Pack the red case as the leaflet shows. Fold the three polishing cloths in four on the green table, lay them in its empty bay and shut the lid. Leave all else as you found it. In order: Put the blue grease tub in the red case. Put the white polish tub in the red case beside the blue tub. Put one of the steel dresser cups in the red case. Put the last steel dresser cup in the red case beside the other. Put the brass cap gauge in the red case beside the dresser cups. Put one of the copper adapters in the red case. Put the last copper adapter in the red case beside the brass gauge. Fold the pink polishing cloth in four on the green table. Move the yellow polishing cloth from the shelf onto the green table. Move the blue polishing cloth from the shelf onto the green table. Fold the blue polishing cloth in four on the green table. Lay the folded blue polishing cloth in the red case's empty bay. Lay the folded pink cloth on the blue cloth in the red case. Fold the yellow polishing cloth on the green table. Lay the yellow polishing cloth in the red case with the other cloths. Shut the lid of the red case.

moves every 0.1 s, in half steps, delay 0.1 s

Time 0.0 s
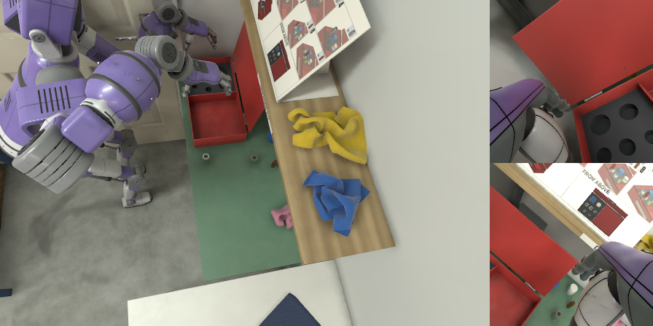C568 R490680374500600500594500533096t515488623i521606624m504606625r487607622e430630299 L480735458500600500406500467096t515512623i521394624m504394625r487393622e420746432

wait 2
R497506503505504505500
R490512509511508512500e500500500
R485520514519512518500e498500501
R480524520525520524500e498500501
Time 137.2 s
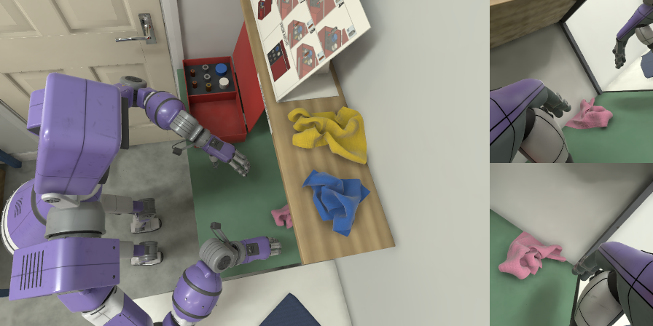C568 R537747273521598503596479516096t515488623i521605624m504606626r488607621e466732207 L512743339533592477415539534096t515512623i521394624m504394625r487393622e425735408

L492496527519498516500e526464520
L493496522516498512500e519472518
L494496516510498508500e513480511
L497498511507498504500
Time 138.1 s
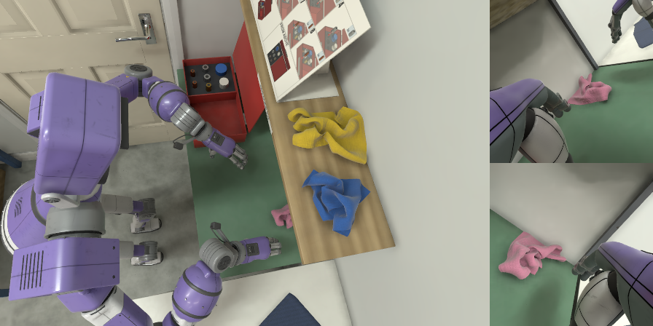C568 R537747274520598503597479516096t515491624i521604625m504605626r488605622e467732207 L510742345524597490411526537096t515512623i521394624m504394625r487393622e430728412

R515512525499504504500t500514501i500487501m500489500r500488500 L500500500
R521516532500506506500t500512500i500489500m500489500r500488500
R522518538500506508500t500512500i500489500m500488500r500488500
R525518541498506509500t500512500i500490500m500488500r500488500
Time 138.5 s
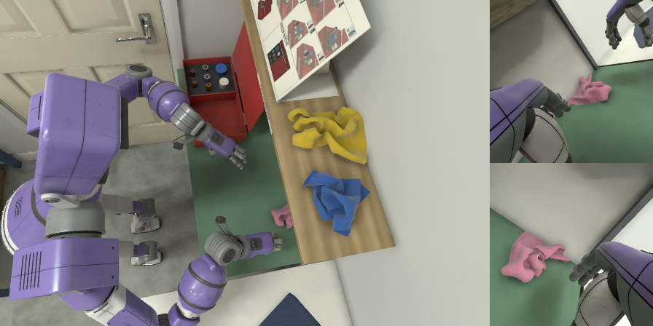C568 R541751280516599503598484512065t515508625i521588626m504590626r488589622e472734216 L510742345524597490411526537096t515512623i521394624m504394625r487393622e430728412

R525518539498506507500t500512500i500489500m500488500r500488500
R525518539500508506500i500489500m500488500r500489500
R523520540500508506500t501502500i500499500m500499500r500496500
R525520539500506506500t500498500i500498500m500498500r500499500
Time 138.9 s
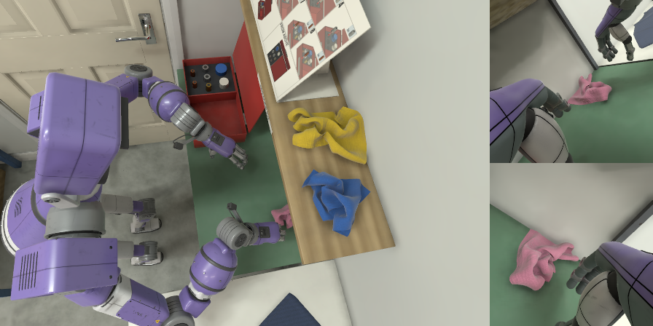C568 R546755288510599501599490507042t515519625i521576626m504576626r488575622e477736227 L510742345524597490411526537096t515512623i521394624m504394625r487393622e430728412

R525520541500506506500t500499500i500498500m500499500r500498500
R525520539500506506500t500506499i500493499m500495499
R522524538500506506500t500502500i500497500m500498500e519494542
R521526534500506506500t500503500i500497500m500499500
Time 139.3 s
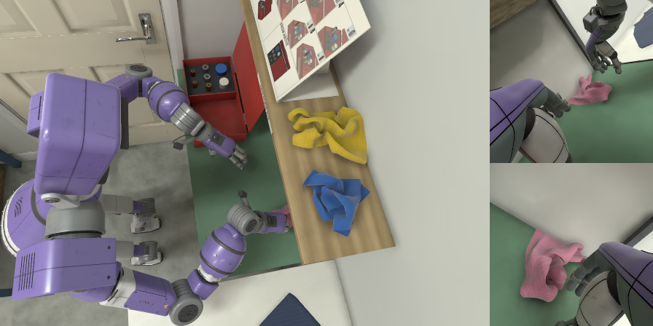C568 R551760297505600500600495503036t515521624i521572625m504574625r488574622e482735238 L510742345524597490411526537096t515512623i521394624m504394625r487393622e430728412

R521526532500504506500t500499500i500501500m500499500
R520526530499504504500
R514522521501504504500
R508514514
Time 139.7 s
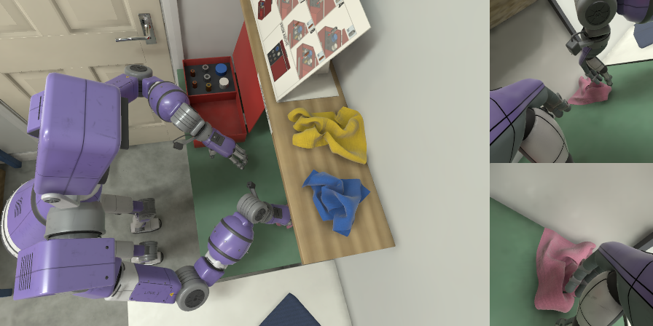C568 R555765302501600500600499499037t515521624i521572625m504573625r488574622e484735245 L510742345524597490411526537096t515512623i521394624m504394625r487393622e430728412

hold
R502502501
hold
R500500500
